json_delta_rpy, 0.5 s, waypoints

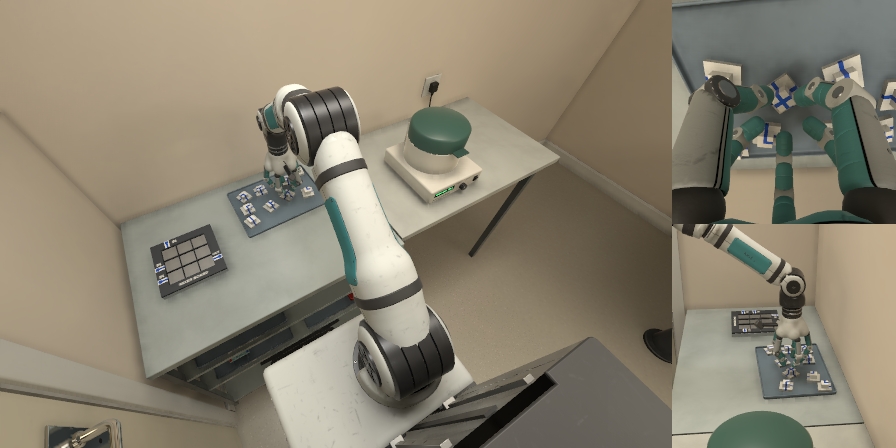R 708 -46 66, 0 0 -100, 83 55 0, 40, tips 0 -28 147, 27 -8 146, 16 22 147, -16 22 147, -27 -9 146. Base. Camera 8 150 790, 52 -29 -80, -49 -87 0

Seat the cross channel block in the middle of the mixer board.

{"arm": {"position": {"x": 2.3, "y": -0.8, "z": -29.3}, "rotation": {"roll": 0.0, "pitch": 0.0, "yaw": 0.5}, "thumb": {"thumb_x": 0.0, "thumb_y": 0.2, "thumb_z": -0.1}, "index": {"index_x": -0.4, "index_y": -0.3, "index_z": -0.3}, "middle": {"middle_x": 0.2, "middle_y": -0.3, "middle_z": -0.7}, "ring": {"ring_x": -0.1, "ring_y": -0.4, "ring_z": -0.7}, "little": {"little_x": 0.7, "little_y": 0.3, "little_z": -0.4}}, "base": {"forward": 0.0, "left": 0.1, "turn_left": 0.0}}
